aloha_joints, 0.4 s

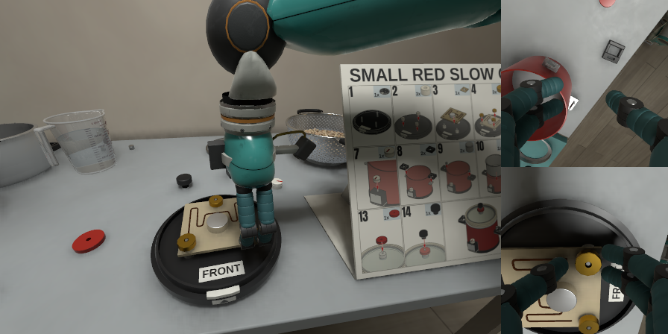R joints 87 38 -83 103 80 -78 -102, 408 -39 58, 0 0 -100, -100 -10 0, 30, tips 0 -24 145, 12 24 146, -12 23 146. L joints 122 90 -103 100 -67 88 -119, 440 369 302, -1 0 -100, -87 -49 1, 40, tips 0 29 146, 12 -28 147, -12 -28 146. Torso joints 473. Base. Head -8 29. Camera 198 -13 271, 87 -12 -48, -14 -99 0
[2.125, 1.564, -1.792, 1.750, -1.178, 1.534, -2.080, 0.31, 0.000, 0.029, 0.146, 0.012, -0.028, 0.147, -0.012, -0.028, 0.146, 1.523, 0.662, -1.450, 1.790, 1.402, -1.362, -1.778, 0.24, 0.000, -0.024, 0.145, 0.012, 0.024, 0.146, -0.012, 0.023, 0.146, 0.473, 0.000, 0.000, 0.000, -0.138, 0.505]

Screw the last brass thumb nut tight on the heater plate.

[2.124, 1.563, -1.792, 1.749, -1.178, 1.533, -2.081, 0.31, 0.000, 0.029, 0.146, 0.012, -0.028, 0.147, -0.012, -0.028, 0.146, 1.560, 0.655, -1.507, 1.784, 1.423, -1.315, -2.701, 0.17, 0.000, -0.019, 0.145, 0.012, 0.020, 0.146, -0.012, 0.019, 0.146, 0.473, 0.000, 0.000, 0.000, -0.137, 0.505]
